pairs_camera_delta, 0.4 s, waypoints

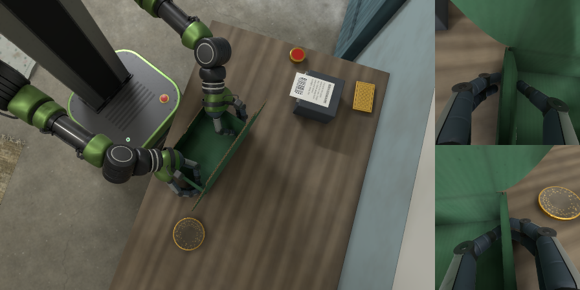R -64 119 896, 59 58 56, -59 79 -18, 4, tips 0 -12 143, 12 9 145, -12 9 146. L 56 -57 930, 48 55 68, -57 79 -23, 26, tips 0 23 144, 12 -17 146, -12 -23 145. Base. Camera 929, -1 -21 -98

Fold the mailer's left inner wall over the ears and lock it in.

R: position x=+0 y=+0 z=+1 rotation rx=-0.2 ry=+0.4 rz=-0.2 grip=-4 thumb thumb_x=+0 thumb_y=+12 thumb_z=-5 index index_x=+0 index_y=-10 index_z=-4 middle middle_x=+0 middle_y=-11 middle_z=-5 | L: position x=+0 y=+0 z=+0 rotation rx=+0.0 ry=+0.0 rz=+0.0 grip=-19 thumb thumb_x=+0 thumb_y=-11 thumb_z=-3 index index_x=+0 index_y=+12 index_z=-4 middle middle_x=+0 middle_y=+7 middle_z=-1 | base forward=+0 left=+0 turn_left=+0.0
